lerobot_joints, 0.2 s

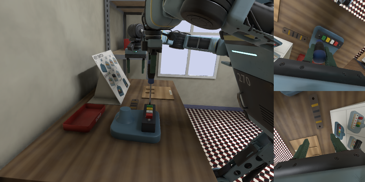R joints 120 40 -84 83 -88 99 -47, 574 -257 183, -1 0 -100, 100 0 -1, 66. L joints 138 3 -98 78 113 -88 86, 487 -45 235, -1 0 -100, -22 97 0, 29. Torso joints 410. Base. Camera 487 644 364, 8 -95 -31, -100 -9 2
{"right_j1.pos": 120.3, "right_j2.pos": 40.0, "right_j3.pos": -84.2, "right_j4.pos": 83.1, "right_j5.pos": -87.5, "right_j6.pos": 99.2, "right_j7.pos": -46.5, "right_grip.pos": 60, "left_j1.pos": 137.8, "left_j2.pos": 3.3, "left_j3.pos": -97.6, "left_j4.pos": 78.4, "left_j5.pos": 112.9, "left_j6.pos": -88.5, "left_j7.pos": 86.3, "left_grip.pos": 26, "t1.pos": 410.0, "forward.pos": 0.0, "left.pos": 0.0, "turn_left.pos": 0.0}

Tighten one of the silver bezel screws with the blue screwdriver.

{"right_j1.pos": 120.2, "right_j2.pos": 40.0, "right_j3.pos": -84.3, "right_j4.pos": 83.0, "right_j5.pos": -87.5, "right_j6.pos": 99.1, "right_j7.pos": -46.6, "right_grip.pos": 60, "left_j1.pos": 135.2, "left_j2.pos": 3.5, "left_j3.pos": -94.7, "left_j4.pos": 78.3, "left_j5.pos": 109.7, "left_j6.pos": -90.9, "left_j7.pos": 57.7, "left_grip.pos": 0, "t1.pos": 410.4, "forward.pos": 0.1, "left.pos": 0.1, "turn_left.pos": 0.0}
